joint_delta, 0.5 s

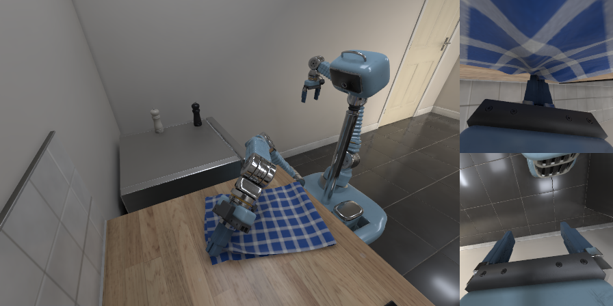R joints -12 12 16 63 -23 114 21, 425 -203 931, 0 0 -100, 0 100 0, 94. L joints 84 15 -79 62 67 62 -49, -286 736 933, -33 73 -60, -94 -31 13, 3. Torso joints 238. Camera -575 806 1405, 77 -33 -55, -41 -91 -4

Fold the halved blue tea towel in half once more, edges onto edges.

R500500500499500501500500 L486487508509509473475502
